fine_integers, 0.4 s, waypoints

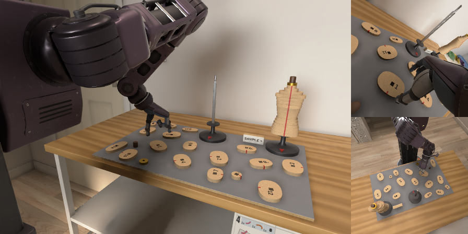R 422 -90 77, 0 0 -100, 71 -70 0, 45, tips 13 0 105, 13 79 105, 5 36 62, -8 34 56, -18 32 50. Base. Camera -207 -421 360, 87 37 -31, 39 -92 -1
42228,-8969,7667,-28948,-12147,16,4532,1284,-29,10475,1262,7882,10543,486,3644,6248,-843,3404,5590,-1753,3249,5032,0,0,0

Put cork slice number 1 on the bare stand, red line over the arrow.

43136,-8134,1349,-28943,-12157,18,4527,1285,22,10450,1263,7830,10516,484,3650,6250,-849,3423,5583,-1722,3249,5038,14,5,2
